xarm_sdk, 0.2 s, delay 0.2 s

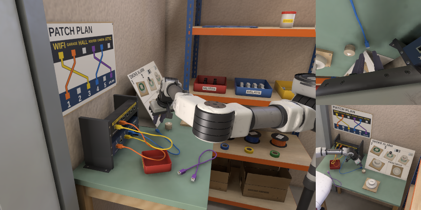R 792 -132 965, 33 -30 -90, 67 74 0, 24. Camera 476 733 1407, 32 -87 -37, -94 -35 0
arm.set_servo_cartesian([791.5, -131.7, 965.3, -179.9, 26.5, 137.9])
arm.set_gripper_position(189)

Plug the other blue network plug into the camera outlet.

arm.set_servo_cartesian([790.4, -131.6, 927.8, -180.0, 27.6, 138.0])
